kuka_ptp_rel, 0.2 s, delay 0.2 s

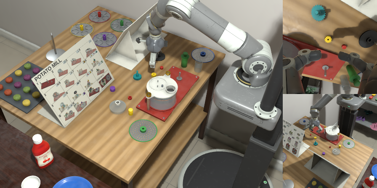R joints -26 53 -44 105 37 49 12, 595 -82 112, 2 -5 -100, 36 -93 5, 38, tips 0 -32 158, 30 125 157, 0 30 160, -30 124 157. Torso joints 894. Camera -149 1188 1373, 38 -58 -72, -84 -55 0

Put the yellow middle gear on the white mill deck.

PTP_REL {A1 0.92, A2 1.55, A3 1.42, A4 -0.47, A5 1.71, A6 -1.56, A7 -0.32}
